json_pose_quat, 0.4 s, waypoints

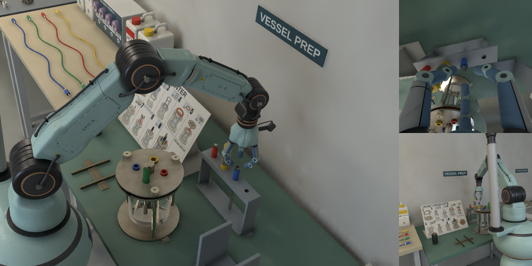R 569 -126 1032, 0 0 -100, -66 -75 0, 38, tips 0 -27 147, 23 13 147, -24 13 146. Base. Camera -193 -899 2036, 46 61 -65, 83 -55 8
{"arm": {"position": [0.569, -0.126, 1.032], "rotation": [0.002, 0.935, -0.355, -0.002], "gripper": 0.038, "thumb": [0.000, -0.027, 0.147], "index": [0.023, 0.013, 0.147], "middle": [-0.024, 0.013, 0.146]}, "base": [0.000, 0.000, 0.000]}

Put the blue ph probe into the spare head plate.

{"arm": {"position": [0.570, -0.121, 0.979], "rotation": [0.002, 0.935, -0.355, -0.001]}}
